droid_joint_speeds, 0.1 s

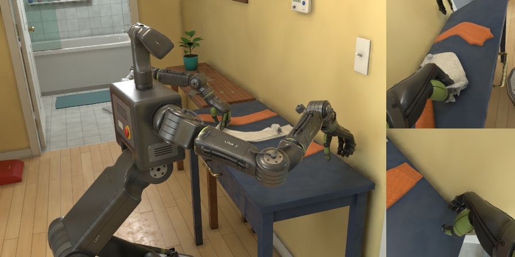R joints 62 57 -48 91 62 -72 21, 576 -345 207, 2 0 -100, 99 10 2, 45, tips 15 17 124, 21 76 126, 4 77 125, -13 78 122, -28 80 109. L joints 85 68 -89 122 86 -49 2, 416 178 171, 1 -3 -100, -59 80 -3, 0, tips 14 -36 125, 21 -51 126, 4 -50 126, -12 -47 122, -27 -49 109. Torso joints 291. Base. Camera -451 -1384 896, 39 84 -38, 89 -44 -5

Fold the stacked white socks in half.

[0.00, 0.00, 0.00, 0.00, 0.00, 0.00, 0.00, 0.54, 0.000, 0.000, 0.000, 0.000, 0.000, 0.000, 0.000, 0.000, 0.000, 0.000, 0.000, 0.000, 0.000, 0.000, 0.000, 0.36, -0.25, 0.25, -0.07, -0.03, -0.49, 0.80, 1.00, 0.000, 0.000, 0.000, 0.000, 0.000, 0.000, 0.000, 0.000, 0.000, 0.000, 0.000, 0.000, 0.000, 0.000, 0.000, 0.000, 0.000, 0.000, 0.00]
